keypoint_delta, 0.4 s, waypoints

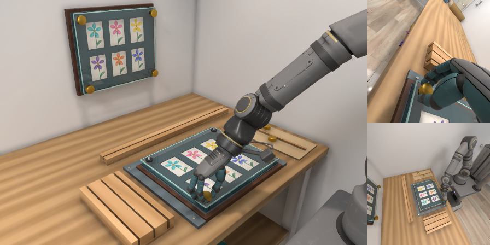R 65 461 540, 0 100 -1, -91 0 -42, 16, tips 10 25 104, 21 51 104, 5 57 105. Base. Camera 511, 1 45 89, 100 -2 0

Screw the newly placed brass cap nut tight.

R500500500486500495512500507t510526489i497490496m500483494 B500500500
